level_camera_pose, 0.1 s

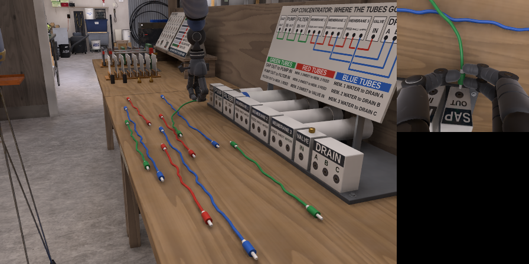R 1 352 1450, 3 100 1, -38 1 92, 4, tips 0 -16 160, 15 8 161, -15 12 161. Base. Camera 391, 0 32 95, 100 0 0
R500588612503600501462501592004t500500500i500500500m500500500 B500500500

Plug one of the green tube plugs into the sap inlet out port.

R501588613503600501462500592000t500518489i500487492m500484491
